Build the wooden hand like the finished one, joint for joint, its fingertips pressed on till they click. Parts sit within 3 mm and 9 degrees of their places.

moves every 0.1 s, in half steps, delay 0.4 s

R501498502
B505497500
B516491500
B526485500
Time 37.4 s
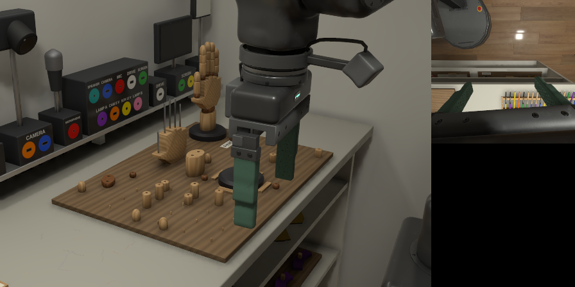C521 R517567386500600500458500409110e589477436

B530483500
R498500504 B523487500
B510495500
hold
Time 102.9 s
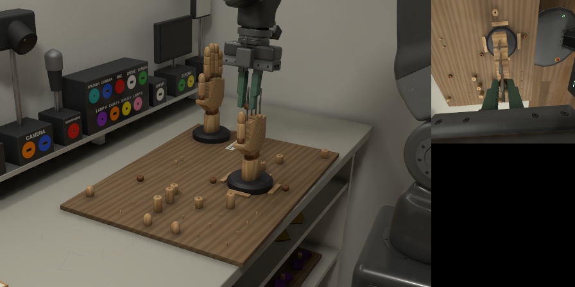C521 R521595536494599488588500453015e571480486

hold
R502500499500500500519
hold
hold
hold
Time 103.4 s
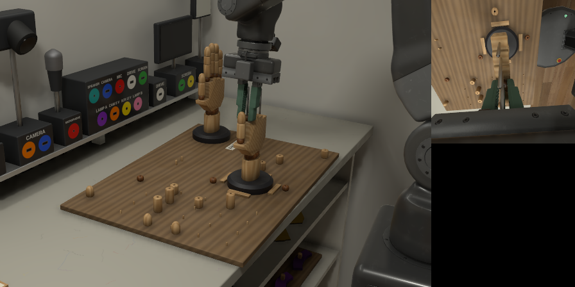C521 R520598536494599488588500453015e570481487

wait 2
R502488499
R502472499
R499452498
R496430498
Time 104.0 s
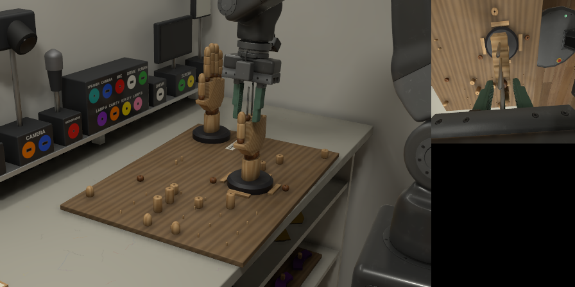C521 R521598536494599488588500453034e570481487

R490414500
R481412502
R465428504
R452454506
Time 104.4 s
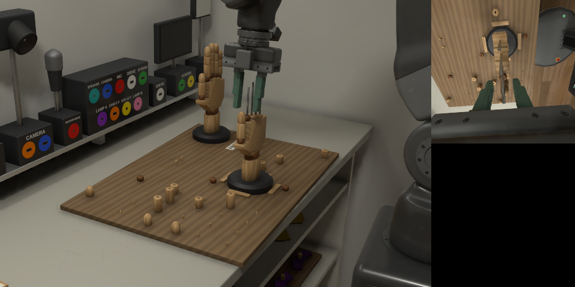C521 R520588536494599488588500453034e575479484

R439490509502500499500
R427524510503500498500
R423550511504500499500
R426564511504500499500
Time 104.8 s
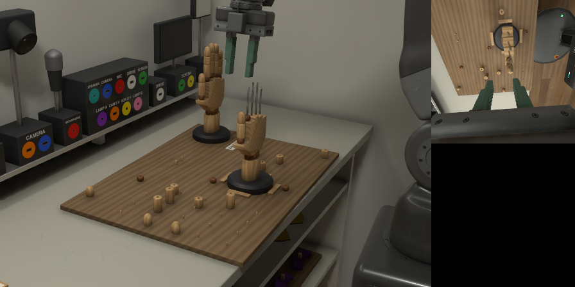C521 R513572537494599488588500453034e575478482

R433570511504500499500
R437574510504500499500
R439576509504500499500
R440578508506500498500
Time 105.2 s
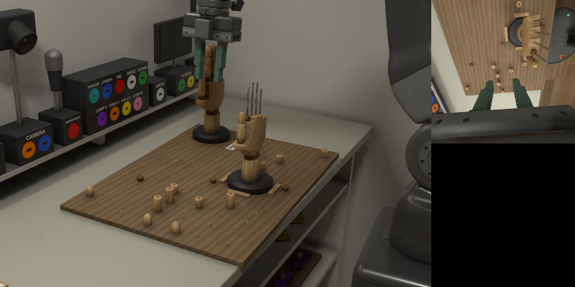C521 R496582539496599491588500453034e561484488

R443578508506500498500
R443578508504500499500
R444580510504500499500
R446580508504500499500
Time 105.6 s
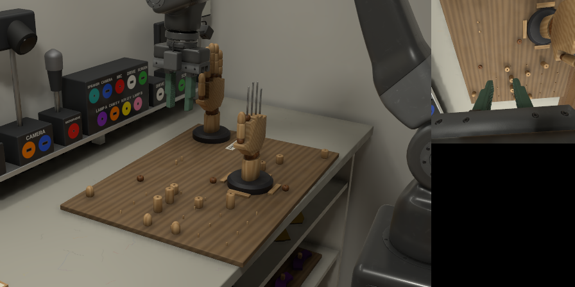C521 R482599542498600494588499453034e545493494

R452578506504500499500
R464576505504500499500
R478564504504500499500
R488544501
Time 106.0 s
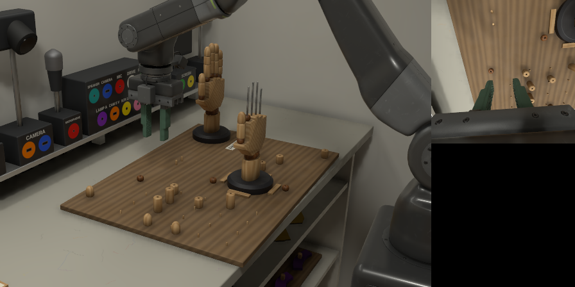C521 R469617544500600497588499453034e530506498

R497524500501500502500
hold
hold
R502498499
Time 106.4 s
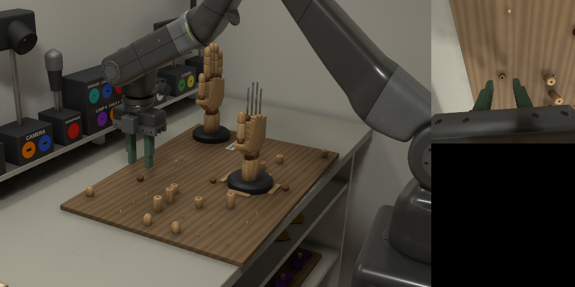C521 R463632545501600500588499453034e521516500

hold
R502506499
R502518499
R502526499
R502526499
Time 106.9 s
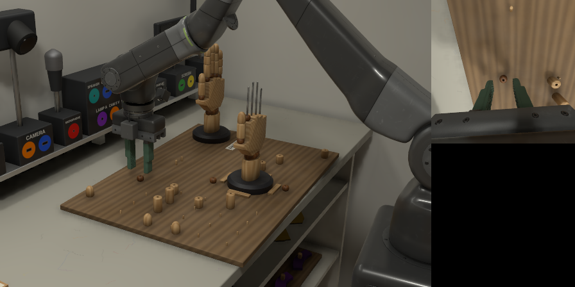C521 R463633545500600500588500453034e521517501

R502518499
R502506499
hold
hold
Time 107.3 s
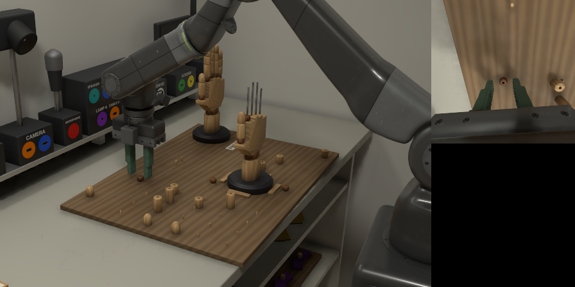C521 R463637545500600500588500453034e519520501

R503498500500500500466
hold
hold
hold
hold
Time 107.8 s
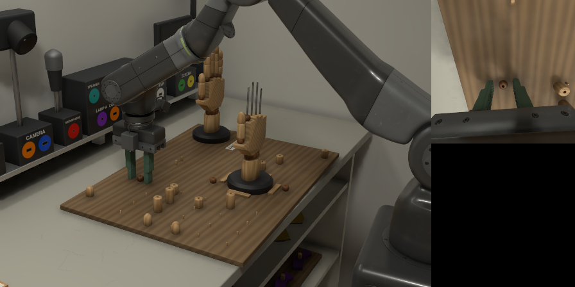C521 R463639545500600500588500453034e519520502

hold
hold
hold
R502488499
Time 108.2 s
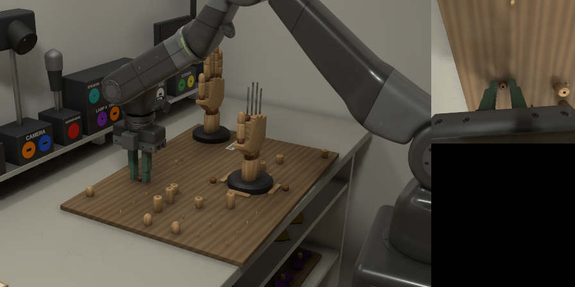C521 R463639545500600500588500453015e519520502

R502470499
R512448499
R529426498
R545414496
R561414494
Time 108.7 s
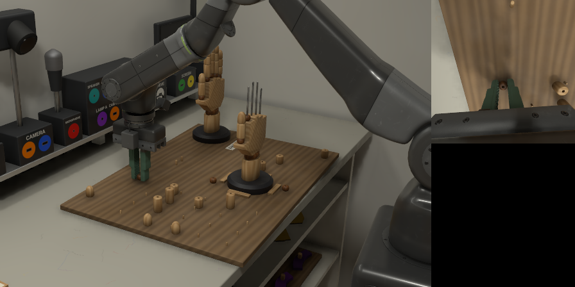C521 R463636545500600500588500453015e520518501

R571416494
R575418496
R576420495
R576422495
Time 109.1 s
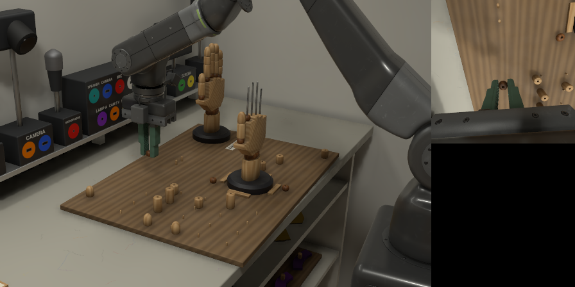C521 R472619544500600500588500453015e531505498

R576422495
R575422493
R578422493
R576422495
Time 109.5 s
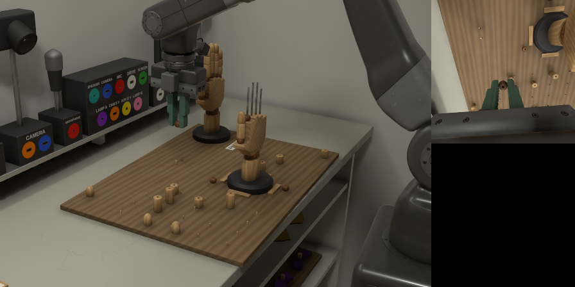C521 R489601543500600500588500453015e548491493

R576422495
R575424493
R568436494
R559456495
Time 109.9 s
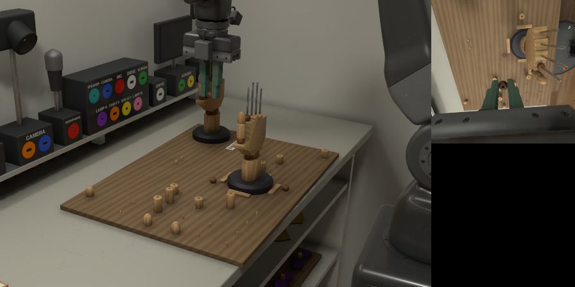C521 R506584542500600500588500453015e565482486

R540482497
R520508497
R509518498
hold
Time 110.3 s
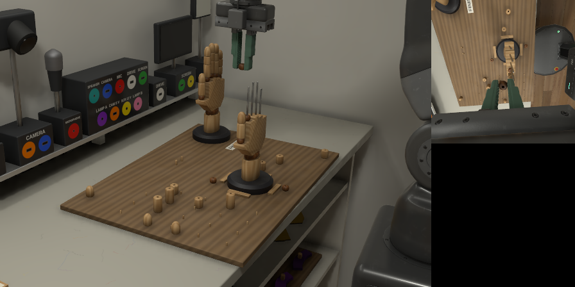C521 R521570541500600500588500453015e580477479

R502502499
hold
hold
R500514500
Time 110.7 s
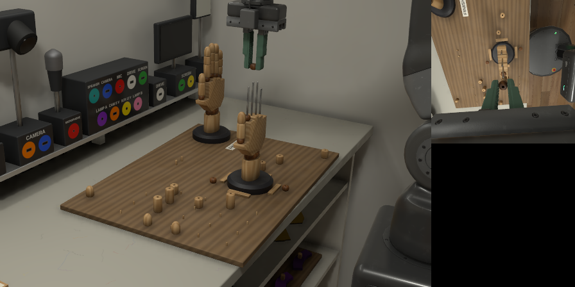C521 R524572541500600500588500453015e581477478

R500526500
R500528500
R502524499
R503524498
R502528499
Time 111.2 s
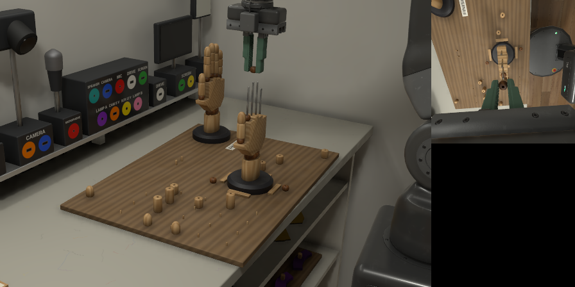C521 R523575541500600500588500453015e580477479

R500542500
R499554498
R499558498
R502554499
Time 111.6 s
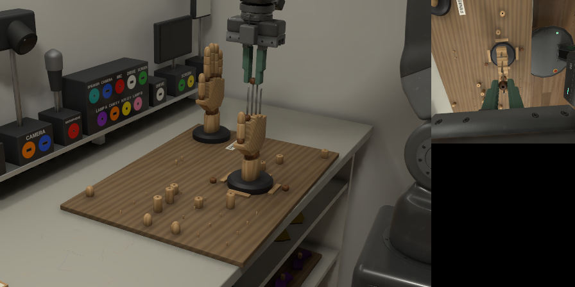C521 R524581541500600500588500453015e578478481

R502540499
R502526499
R502510499
hold
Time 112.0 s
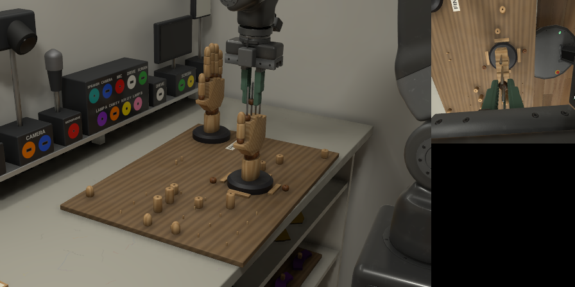C521 R523594541500600500588500453015e572480485

hold
hold
R500500497500500500519
hold
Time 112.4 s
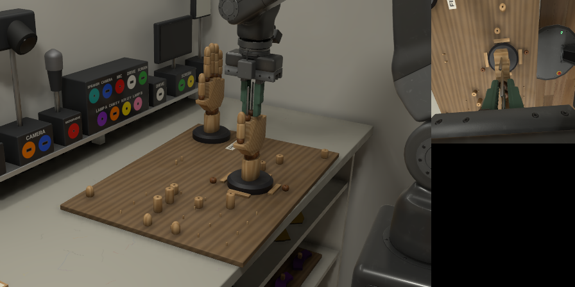C521 R523597541500600500588500453015e570480486

R502500499
hold
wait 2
R502490499
R502474499
